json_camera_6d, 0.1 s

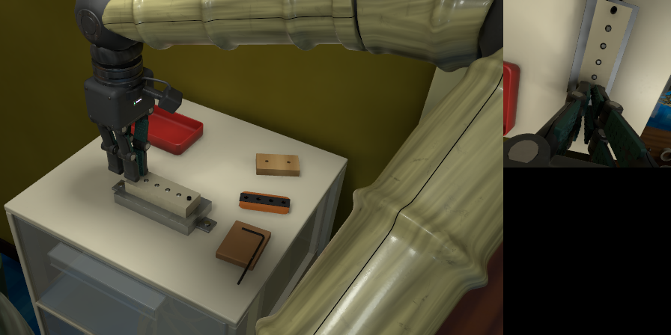R -181 -6 803, -7 77 63, -51 52 -69, 5. Camera 1446, 7 -78 -63
{"arm": {"position": [-0.181, -0.006, 0.803], "rotation": [0.860, 0.364, -0.358, -0.506, 0.518, -0.689], "gripper": 0.005}}

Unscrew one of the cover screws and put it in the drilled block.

{"arm": {"position": [-0.183, 0.000, 0.799], "rotation": [0.997, 0.069, 0.026, -0.023, 0.625, -0.780], "gripper": 0.000}}
